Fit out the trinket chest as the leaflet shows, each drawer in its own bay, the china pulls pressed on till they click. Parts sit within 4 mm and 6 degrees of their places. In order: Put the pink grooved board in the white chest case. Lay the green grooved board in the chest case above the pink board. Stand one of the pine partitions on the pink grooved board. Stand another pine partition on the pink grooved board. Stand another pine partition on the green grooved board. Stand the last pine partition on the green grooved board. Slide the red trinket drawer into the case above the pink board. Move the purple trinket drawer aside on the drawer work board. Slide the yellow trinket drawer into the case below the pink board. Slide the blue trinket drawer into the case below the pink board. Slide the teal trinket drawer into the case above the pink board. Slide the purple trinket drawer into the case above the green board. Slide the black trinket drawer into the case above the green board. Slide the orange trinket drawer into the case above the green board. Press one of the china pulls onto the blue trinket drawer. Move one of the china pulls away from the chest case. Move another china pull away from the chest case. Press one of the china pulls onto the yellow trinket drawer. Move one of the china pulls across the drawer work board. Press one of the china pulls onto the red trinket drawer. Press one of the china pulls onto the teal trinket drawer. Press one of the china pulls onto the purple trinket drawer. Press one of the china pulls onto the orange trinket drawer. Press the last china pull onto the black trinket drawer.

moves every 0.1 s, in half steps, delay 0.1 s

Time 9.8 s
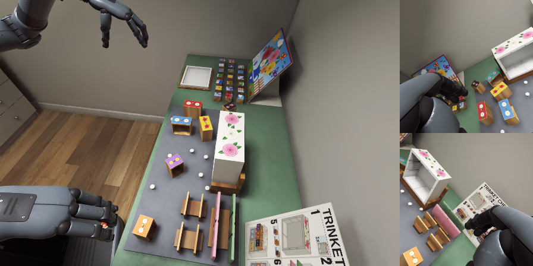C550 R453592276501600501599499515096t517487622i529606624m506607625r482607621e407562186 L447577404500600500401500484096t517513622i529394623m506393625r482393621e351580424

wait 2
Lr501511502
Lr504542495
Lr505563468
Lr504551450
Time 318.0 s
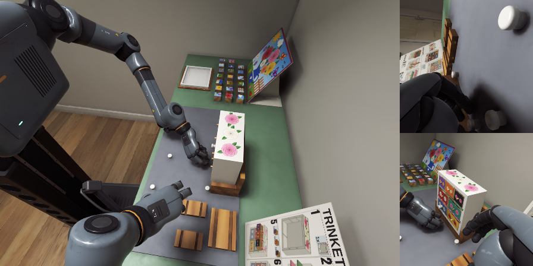C550 R484623298483591539590498544074t517501624i528592625m506592625r487540566e408539223 L513675362571570502497500600022t517471624i525432625m506434625r487460567e429604448

Lt500496500i499507500m500505500
Lt500496500i499507499m500505500
Lt500496500i499508499m500505500
Lt500498500i500504499m500505500
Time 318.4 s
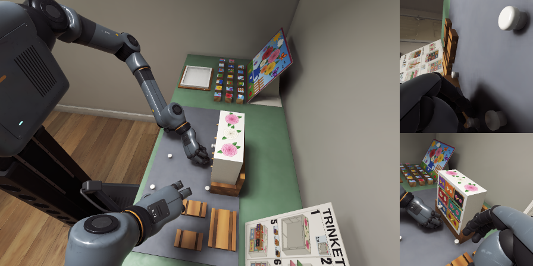C550 R484623298483591539590498544074t517501624i528592625m506592625r487540566e408539223 L513676362571570502497500600012t517467624i525438625m506440625r487460567e429604448

Lt500501500i500502499m500505500
Lm500505500
Lt500498500m500503500
L499502503t501492498i500504499m500501499r500500499
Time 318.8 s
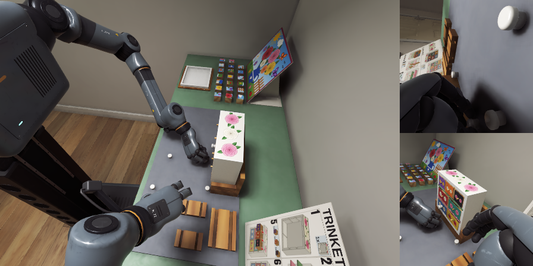C550 R484623298483591539590498544074t517501624i528592625m506592625r487540566e408539223 L513676362571570503497500600010t516469624i525439625m506445625r487460567e429604448

Lt502487497i500506499m500503498r500500497
Lt502485495i499507498m500505496
Lm500506497r500500497
Li499509497r500500497
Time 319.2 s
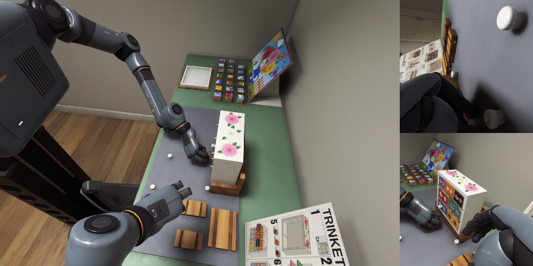C550 R484623298483591539590498544074t517501624i528592625m506592625r487540566e408539223 L512676363571570503497500600006t516465623i525440625m506445624r487460564e429604448

L500496500r500500497
L500490500r500500497
L502482499t501490497r500500497
L502474499t501493498i499508497m500504498
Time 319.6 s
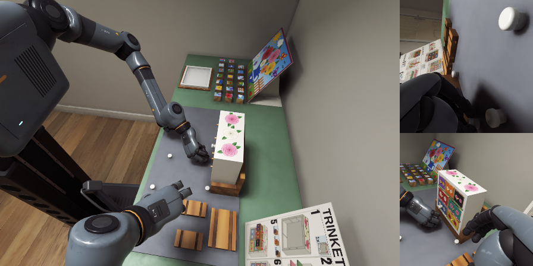C550 R484623298483591539590498544074t517501624i528592625m506592625r487540566e408539223 L512674363571571503496500600005t516464623i525439625m506446624r487460560e430602449

L500474500r500499498
L498480501i499508498
L500488500i499507498m500503498r500499499
L500496500
